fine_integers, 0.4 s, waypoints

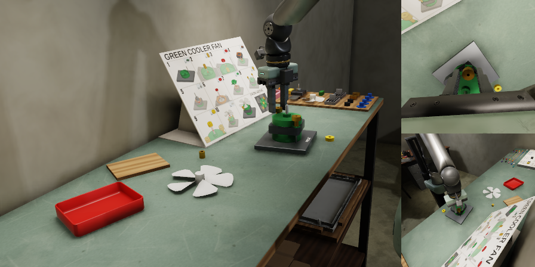R 499 -178 95, 0 0 -100, -42 -91 0, 33. Base. Camera 79 846 404, 53 -78 -33, -84 -54 -7
49906,-17765,9512,30629,-6832,-6,3328,0,0,0

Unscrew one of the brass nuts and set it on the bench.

49887,-17781,9547,24843,-19185,-38,3328,3,-57,0
